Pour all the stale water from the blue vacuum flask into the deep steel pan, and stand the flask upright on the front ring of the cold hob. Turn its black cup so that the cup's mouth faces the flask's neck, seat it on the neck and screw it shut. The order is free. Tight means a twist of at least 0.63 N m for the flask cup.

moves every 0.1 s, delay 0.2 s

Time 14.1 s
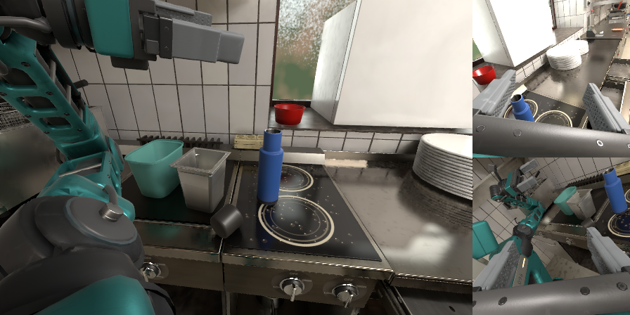C526 R564504249430519569570540559094e611561183 L499492319589510545540534415094e431543336

hold
L503500502499502501500
L508500506498504502500
L516500511497508504500
L523500516496513505500
L533500517495517506500
L543500516494521505500
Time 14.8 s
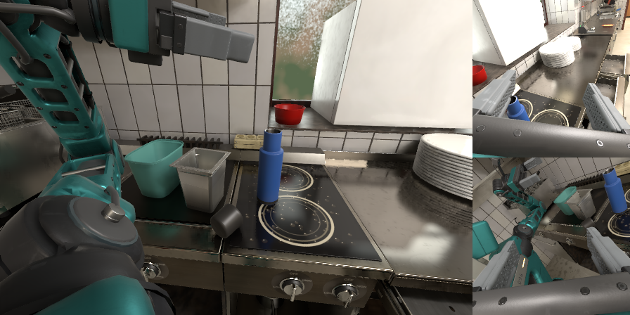C526 R564504249430519569570540559094e611561184 L504492322592516536530532410094e431544336

L551502511495523503500
L556504504497524499500
L554508499498520496500
L548512496498515493500
L544516495497511492500
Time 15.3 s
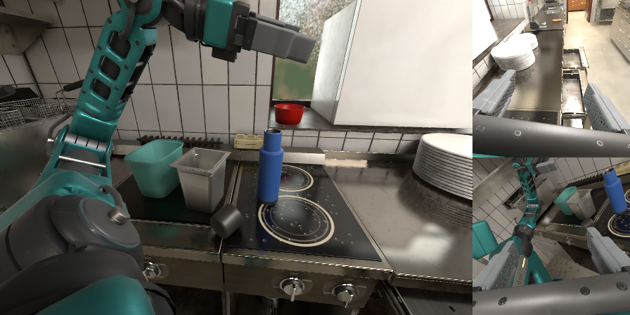C526 R564504249430519569570540559094e611561183 L533494328597522492487525404094e425532333

L541526497496505491500
L537536500496498491500
L524541506495491494500
L511543511494486497500
L501543515493483498500
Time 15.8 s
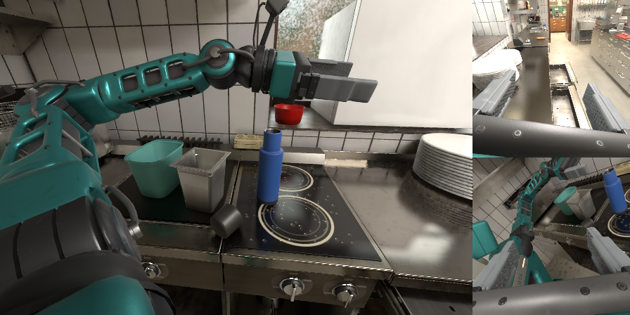C526 R564504249430519569570540559094e611561183 L552508328599508486485521403094e425520331

L494546523492480501500e506445479
L487546529492477503500e516448482
L482544532492475504500
L480542532492476505500
L478541533492476506500
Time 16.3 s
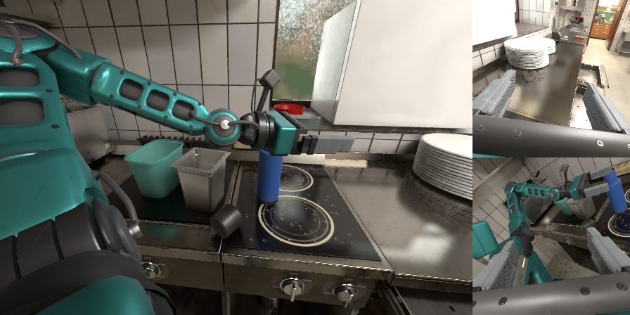C526 R564504249430519569570540559094e611561184 L549532340597509522521507403094e428499324

L476539533492476507500
L475537533492477507500
L474536532492477507500
L473535532493477508500e520501510
L475532530493479508500e516504510
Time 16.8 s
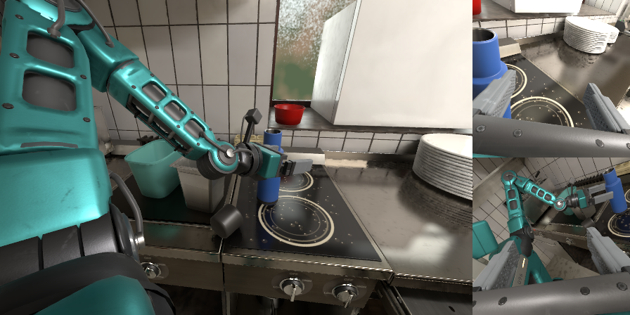C525 R564504249430519569570540559094e611561184 L537554358577526559561499421094e441488324

L478528526493482506500e516503509
L482521519495486504500e514502507
L488513512497490503500e507504505
L493507507498494502500e501504503
L497503503
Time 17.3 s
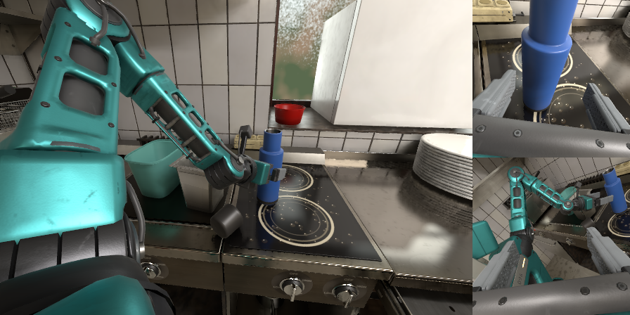C526 R564504249430519569570540559094e611561183 L525569371550541576584499446094e450489329

hold
hold
L504504506
L509508514
L513512523
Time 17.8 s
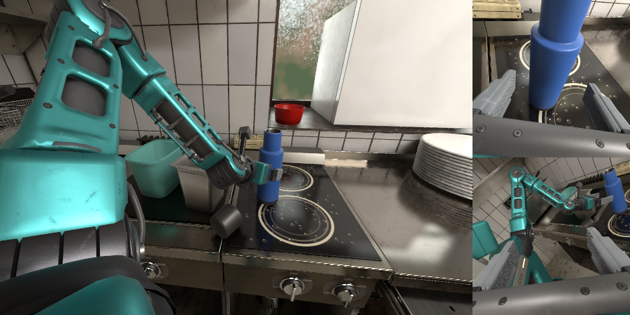C526 R564504249430519569570540559094e611561184 L524570373547542578586500448094e451490329

L516514528
L515514527
L513512523
L510509517
L507507513
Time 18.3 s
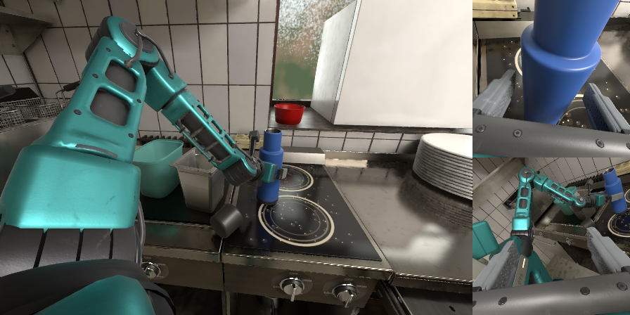C526 R564504249430519569570540559094e611561183 L531577386547542578586500449094e457497336

L504504507
hold
hold
L500499500500500500466
L500500500
hold
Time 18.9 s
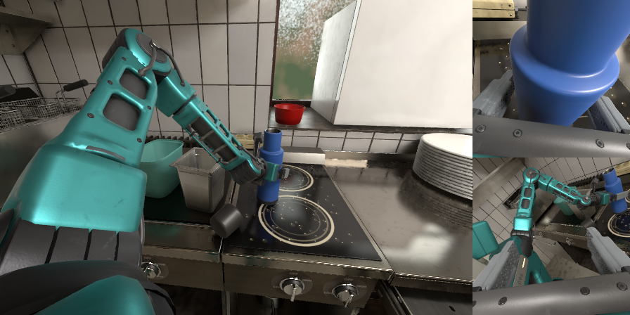C526 R564504249430519569570540559094e611561184 L534579390547542578586500448094e461500338

hold
hold
hold
hold
hold
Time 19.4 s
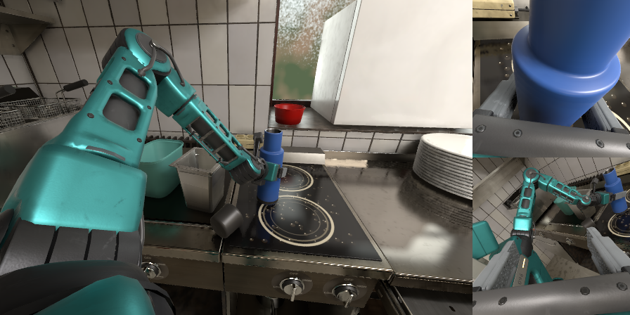C526 R564504249430519569570540559094e611561184 L534579390547542578586500448078e461500338

L499491499
L498481498499500498500
L496472495498499492500
L491470491495498486500
L486470487493498481500e452504488
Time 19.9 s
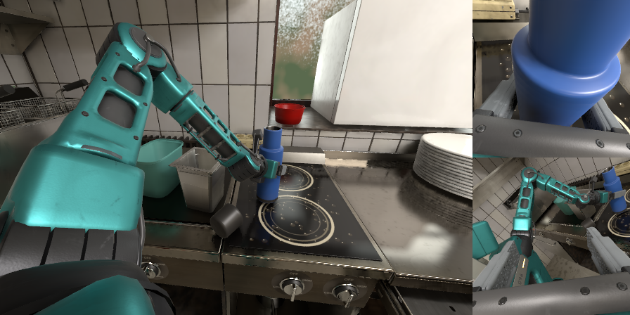C526 R564504249430519569570540559094e611561183 L533576390547543577586498448078e459497336

L482472483492498478500e447511485
L481477480491498477500
L481481480490497476500
L483484480490497476500
L485487481491497477500
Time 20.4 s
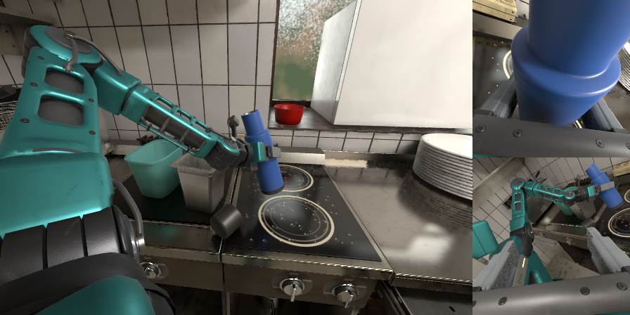C526 R564504249430519569570540559094e611561183 L525562382558535573580462454078e434501329

L489490484492498480500
L492493488493498483500
L495495492495499488500
L498496495497499492500
hold
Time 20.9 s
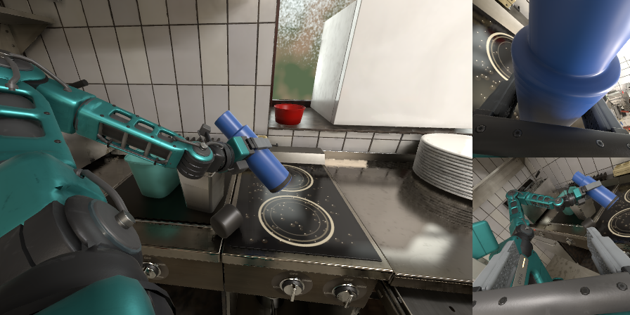C526 R564504249430519569570540559094e611561183 L518556373567522571559427467078e418508321

L500499499
hold
L499499500500500499500
hold
hold
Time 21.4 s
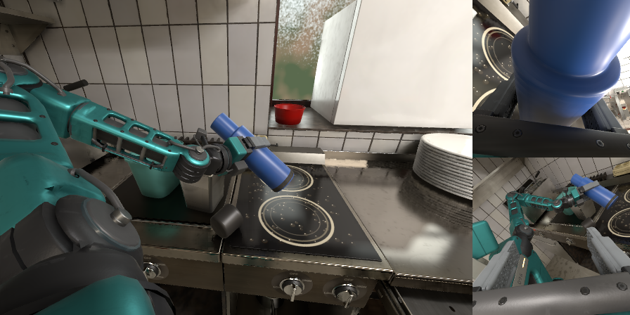C526 R564504249430519569570540559094e611561183 L518555372567519571554422470078e417509320

L501497499499500497500
L502496499497501494500
L503494498495501489500
L503492498494501486500
L503490498494501484500
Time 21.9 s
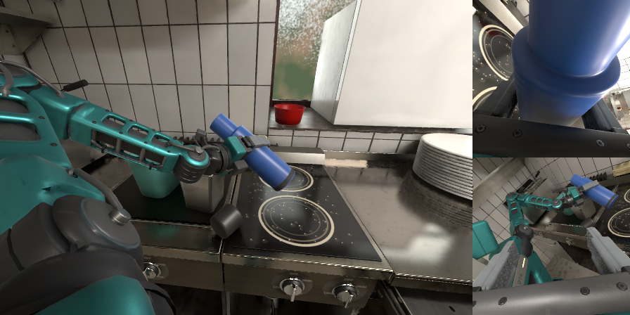C526 R564504249430519569570540559094e611561183 L518554372569517570549417472078e416511319

L501489499494501484500
L501490500495500486500
L501492500496500489500
L501493499497500490500
L500493499497500490500
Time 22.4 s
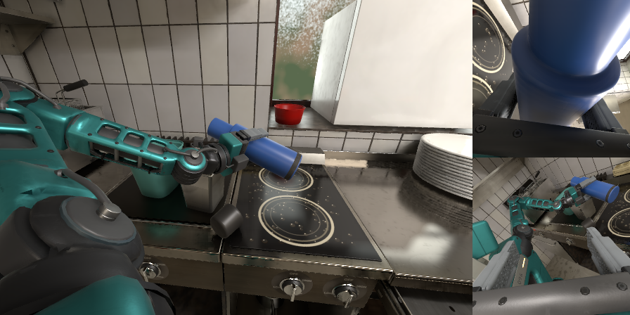C526 R564504249430519569570540559094e611561183 L519550371573506568526405481078e414516319

L501493499497500491500
L501495500497500492500
L500497500497500492500
L499497500498500493500
L499496500498500493500
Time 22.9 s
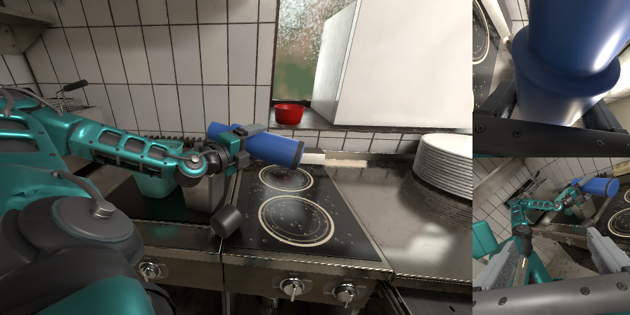C526 R564504249430519569570540559094e611561183 L520546371573497568509401486078e413519320

L499497500498500493500
L499497500498499493500
L499496500497500494500
L499494500497500494500
L498493501498500493500
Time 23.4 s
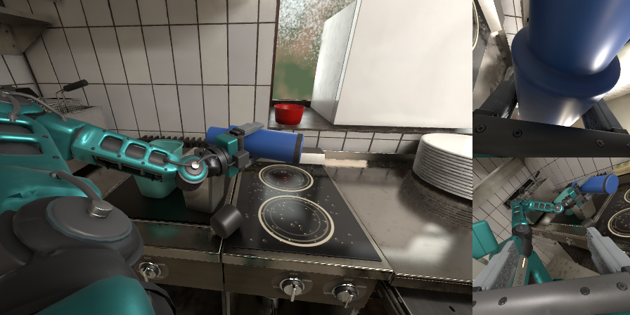C526 R564504249430519569570540559094e611561183 L519545371572490569494401492078e413521320

L498494500498500493500
L498493501498500493500
L496490501497500492500
L494487502497500491500
L492485503497500490500
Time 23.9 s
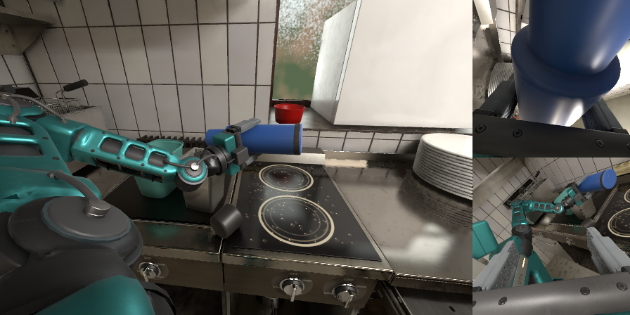C526 R564504249430519569570540559094e611561183 L518542372571484569481402496078e413521320

L490483504496500489500
L488482504496500488500
L487481504495500487500
L485480505495500485500
L482479506494500483500
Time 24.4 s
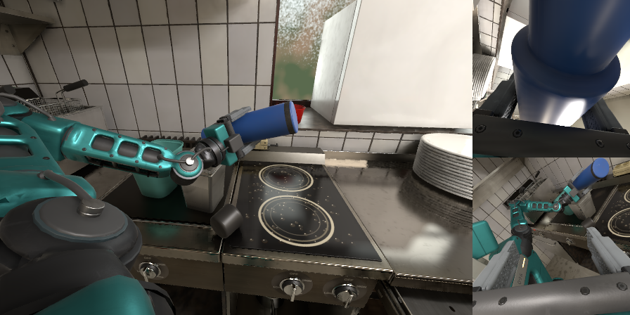C526 R564504249430519569570540559094e611561183 L513534373567476570464407503077e410520317

L479479508493499481500
L478479508493500480500
L478481508494500481500
L480485507495500484500
L485490505496500489500
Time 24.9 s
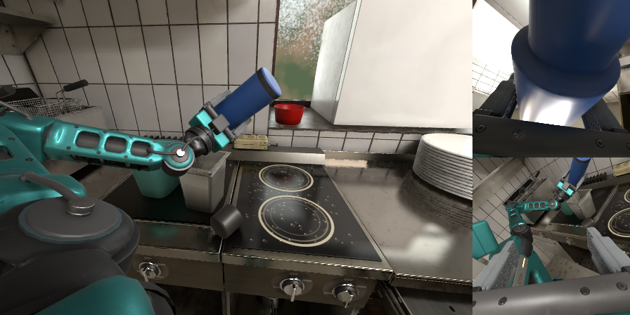C526 R564504249430519569570540559094e611561183 L503523377557464574435425514077e406520311

L491494503497500493500
L496497501
hold
L500499500500500499500
hold
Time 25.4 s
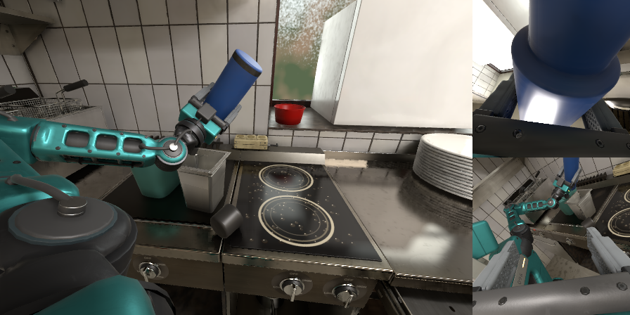C526 R564504249430519569570540559094e611561183 L496519379550459577422440518077e404521308

L501499500500500500500
L501500500500500501500
L504502498501500503500
L508504497502500506500
L514507495504500510500
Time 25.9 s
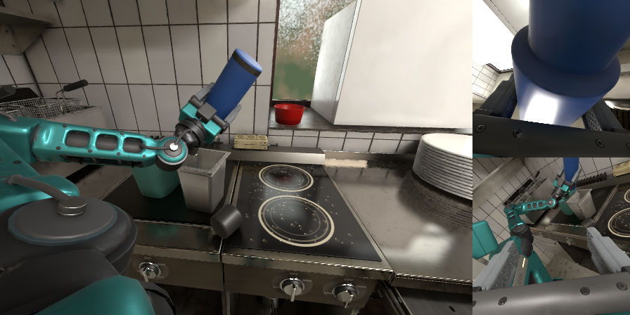C526 R564504249430519569570540559094e611561183 L496519379549459577422440518077e404521308

L519511493506500515500
L523518491507500520500
L526523490508500523500
L528528490509500525500
L527532490510500526500
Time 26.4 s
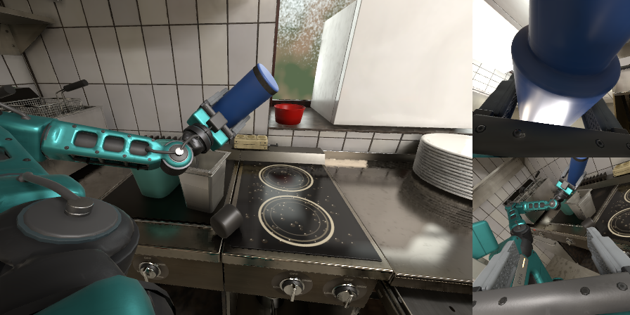C526 R564504249430519569570540559094e611561183 L504525376558466574439422512077e407520312

L524534491510500526500
L520532493510500526500
L518526494511501526500
L519519494512501526500
L523514494513501525500
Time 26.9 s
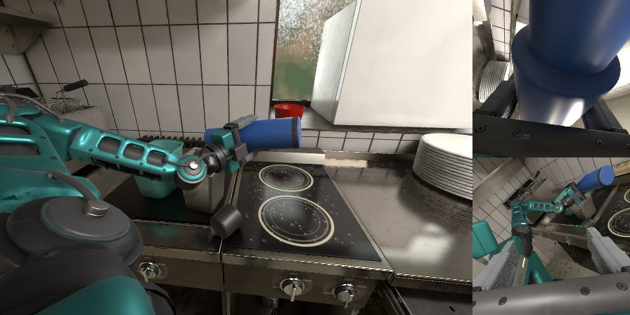C526 R564504249430519569570540559094e611561183 L518542372571485569484401495077e413521320

L525513494514502524500
L525514496515503524500
L524514496515503524500
L522515496515503524500
L520516497515504524500
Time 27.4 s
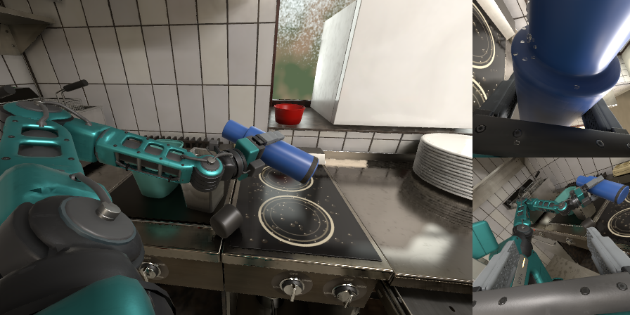C526 R564504249430519569570540559094e611561183 L530552369575503565530409470077e419526328

L519517497515505525500
L518518496515505525500
L517518496514506524500
L517518495513507524500
L517518494513507524500
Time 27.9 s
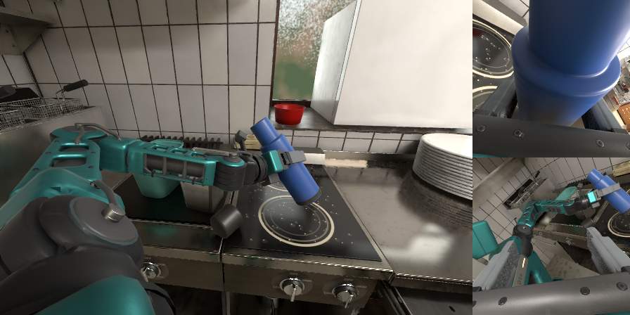C526 R564504249430519569570540559094e611561183 L542561367574521563562443446077e428539335

L516518492512506524500
L514516492510506521500
L512514493508506517500
L507515495505504512500
L504516497503502507500
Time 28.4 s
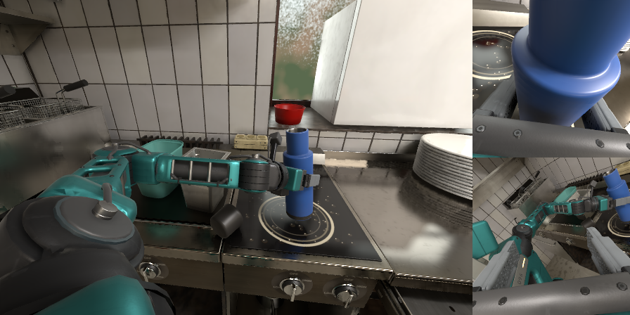C526 R564504249430519569570540559094e611561183 L551572364569539561570487430077e440550339

L501513499
L500510499
L499505499
L500501499
L500501500
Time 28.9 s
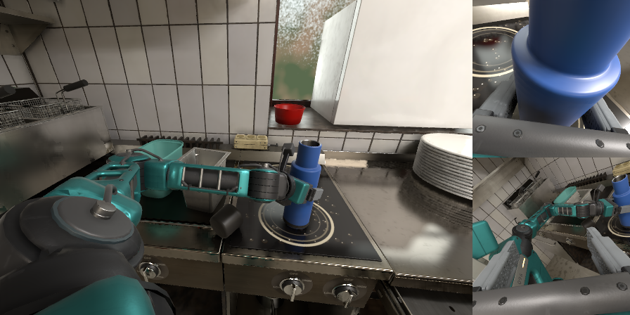C526 R564504249430519569570540559094e611561183 L553579362566544561568500427077e444554340

hold
L500499500
hold
hold
hold
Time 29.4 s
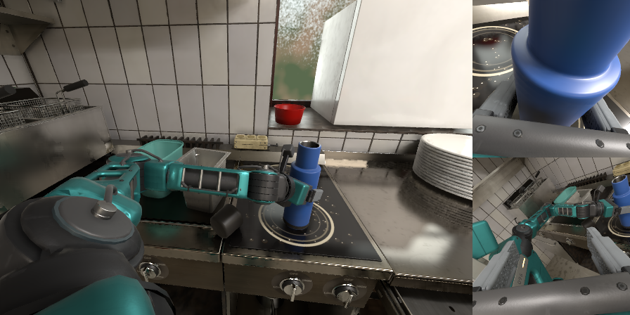C526 R564504249430519569570540559094e611561183 L553579362566544561568500427077e444554340

L500500500501500500516
hold
L500500500500500500500
hold
hold
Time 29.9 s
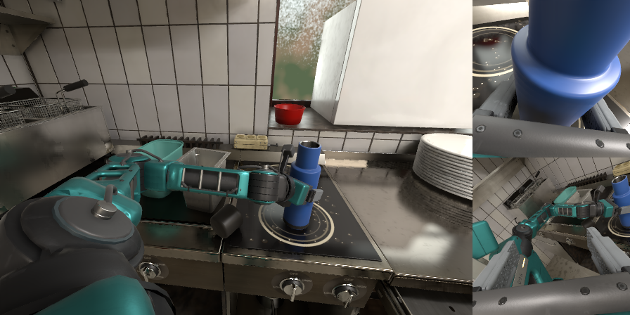C526 R564504249430519569570540559094e611561183 L553579362566544561568500427078e444554340

hold
hold
L496498496
L490495491
L481491484499500501500
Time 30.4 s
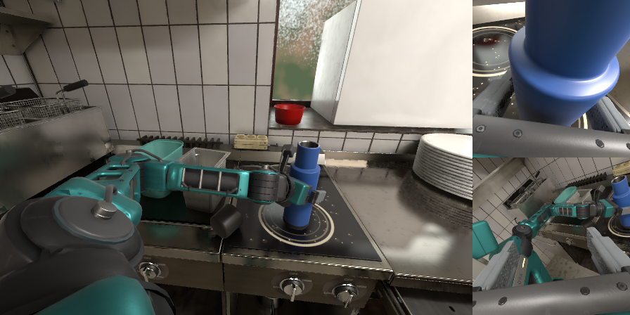C526 R564504249430519569570540559094e611561183 L553579362566544561568500427093e444554340

L473488479498499503500
L464496481495497510500
L456508488492494517500
L451515494490493521500
L447518497488492523500
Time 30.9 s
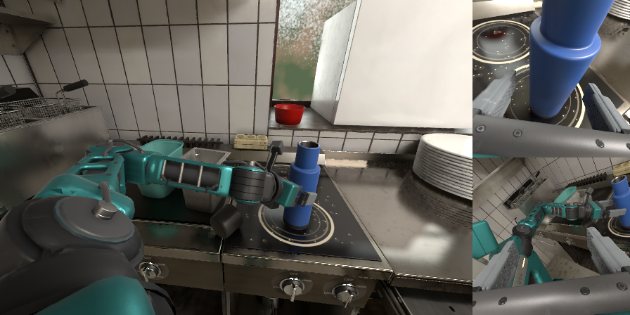C526 R564504249430519569570540559094e611561184 L541576354561551561569502428093e435546338

L448517498487492523500
L451513498488493522500
L459509498490494518500
L467506497491494514500
L476504498493495510500
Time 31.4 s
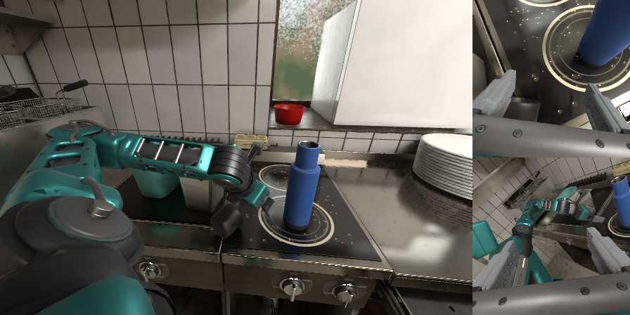C526 R564504249430519569570540559094e611561183 L511584352523582552575519436093e425534333

L485502498496497507500
L492501499498499504500
hold
hold
hold
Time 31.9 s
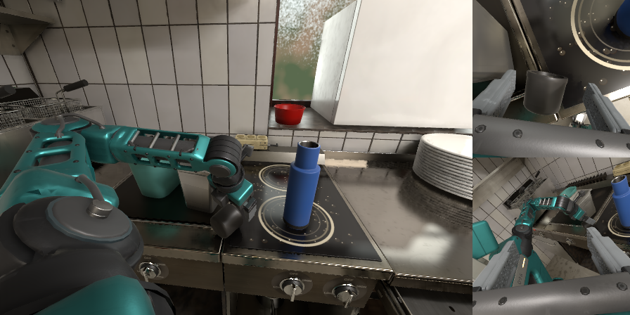C526 R564504249430519569570540559094e611561183 L502586351509589545576524439093e424532332

L496507499502501499494
L492515499504502498500
L491520500504502497500
L492522501504503495500
L495522502501503491500
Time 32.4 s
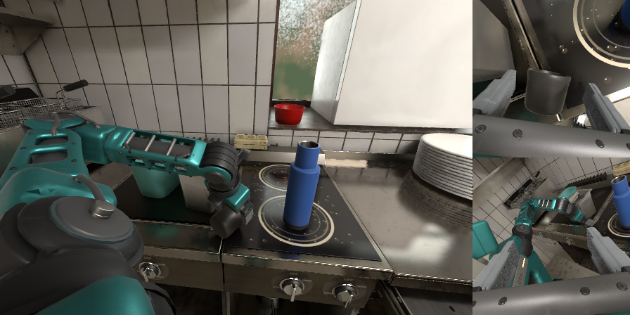C526 R564504249430519569570540559094e611561183 L500589351510587548575524439089e422530330

L498519502498502489500
L500517503496502488500
L502516504495502487500
L502512503495501489500
L501507502497501493500
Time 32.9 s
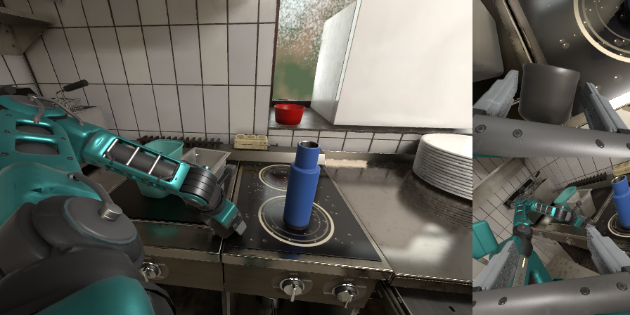C526 R564504249430519569570540559094e611561183 L498600352526584547575512436087e417522325

L501503501
hold
hold
L500500500500500500472
hold
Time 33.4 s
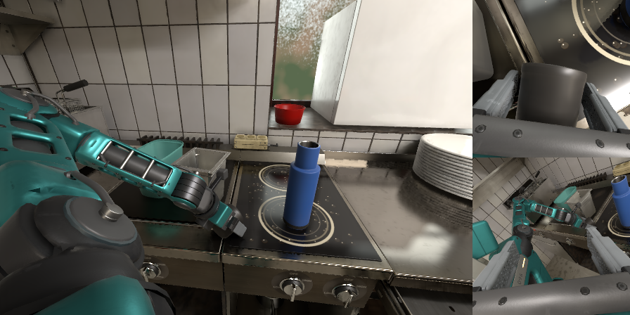C526 R564504249430519569570540559094e611561183 L498604353537583542575500434087e416520323

hold
hold
hold
hold
hold
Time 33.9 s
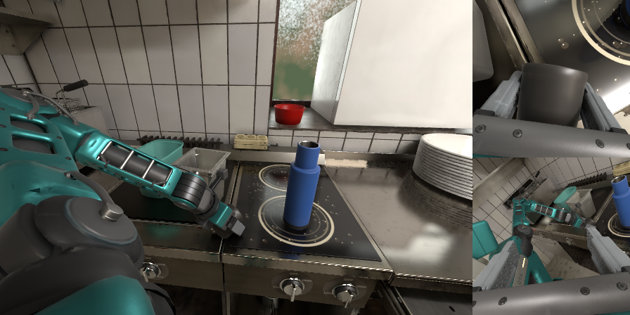C526 R564504249430519569570540559094e611561183 L498604353537583542575500434075e416520323

hold
R500503503500501499500 L500491500499500499500
R500506507500502497500 L501482500499499498500e494493491
R499511511500503495500 L504479499497496494500
R499515515500505493500 L507480499493492489500
